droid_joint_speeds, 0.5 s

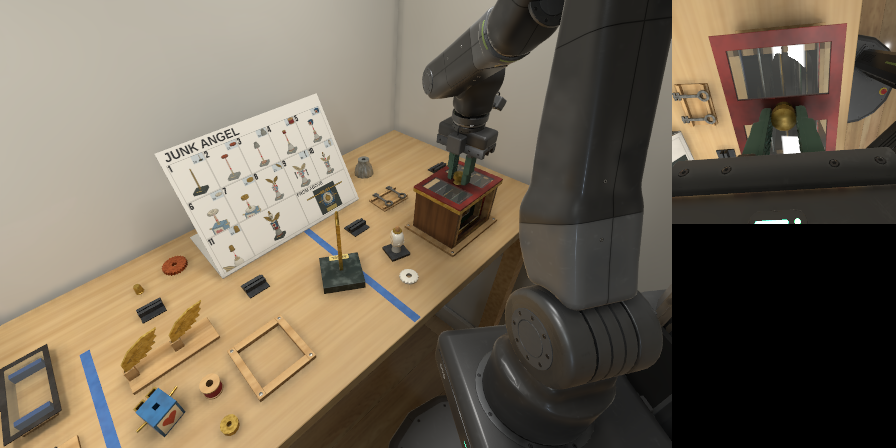R joints 83 28 96 0 55 61, 46 -433 996, 0 -1 -100, -59 80 0, 25. Torso joints 479. Base. Camera 339 221 1454, -1 -76 -65, -100 7 -7

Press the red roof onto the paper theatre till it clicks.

[0.00, 0.00, 0.00, 0.00, 0.00, 0.00, 0.58, 0.000, 0.000, 0.000, 0.000]
